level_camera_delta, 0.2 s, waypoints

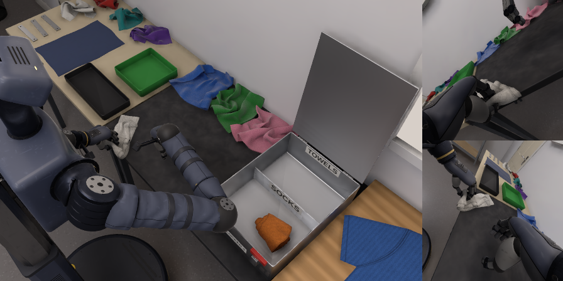R -197 1148 848, 0 100 0, -40 0 92, 50, tips 15 14 124, 21 80 125, 4 79 125, -13 80 121, -28 82 109. L -404 1239 932, 17 97 18, -67 24 -70, 4, tips 16 -41 122, 22 -61 125, 4 -60 125, -13 -57 122, -27 -58 109. Base. Camera 2062, -1 79 61, 100 1 0

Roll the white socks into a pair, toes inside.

R500500500500500500501t500499500m500500500r500500500l500499500 L500500501499499501496t502477489i499517494m500507497r500502500l500500500 B500500500
